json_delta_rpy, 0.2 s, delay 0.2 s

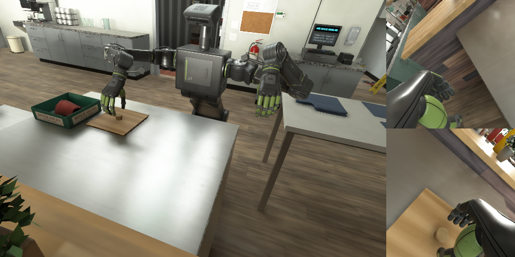R 518 -215 61, -2 0 -100, 100 4 -2, 56, tips 15 12 125, 21 82 125, 4 82 125, -12 83 122, -28 85 109. L 413 375 162, 0 1 -100, -99 -16 0, 36, tips 15 -21 125, 21 -73 125, 4 -72 125, -12 -73 121, -28 -75 109. Base. Camera 1161 383 491, -80 -29 -52, -38 92 7

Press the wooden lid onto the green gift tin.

{"right": {"position": {"x": -0.1, "y": 1.1, "z": -14.4}, "grip": 0.47, "ring": {"ring_x": 0.0, "ring_y": -1.0, "ring_z": 0.0}}}
